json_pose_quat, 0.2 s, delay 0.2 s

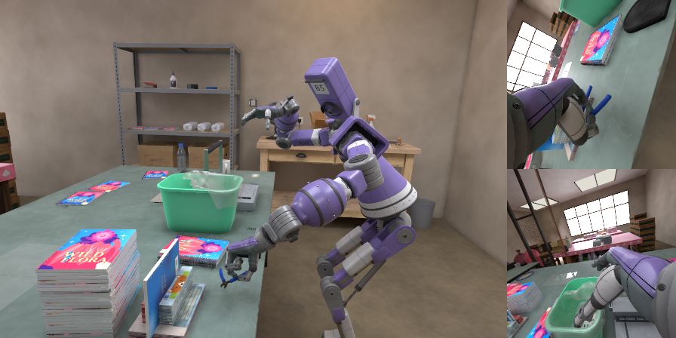R 482 -3 430, 31 73 -61, 95 -19 25, 96, tips 15 -12 123, 21 106 124, 4 106 125, -13 107 122. L 471 653 52, 24 35 -91, -86 51 -4, 0, tips 18 -35 106, 19 -55 108, 6 -44 64, -10 -41 57. Camera 356 1422 548, 9 -97 -22, -100 -10 2
{"right": {"position": [0.482, -0.003, 0.430], "rotation": [0.184, -0.657, -0.609, -0.404], "gripper": 0.096, "thumb": [0.015, -0.012, 0.123], "index": [0.021, 0.106, 0.124], "middle": [0.004, 0.106, 0.125], "ring": [-0.013, 0.107, 0.122]}, "left": {"position": [0.471, 0.653, 0.052], "rotation": [0.197, -0.487, 0.846, 0.092], "gripper": 0.000, "thumb": [0.018, -0.035, 0.106], "index": [0.019, -0.055, 0.108], "middle": [0.006, -0.044, 0.064], "ring": [-0.010, -0.041, 0.057]}}

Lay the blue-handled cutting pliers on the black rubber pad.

{"left": {"position": [0.471, 0.653, 0.064], "rotation": [0.196, -0.487, 0.846, 0.091], "thumb": [0.020, -0.051, 0.097], "index": [0.022, -0.039, 0.097], "middle": [0.006, -0.045, 0.063], "ring": [-0.010, -0.042, 0.056]}}
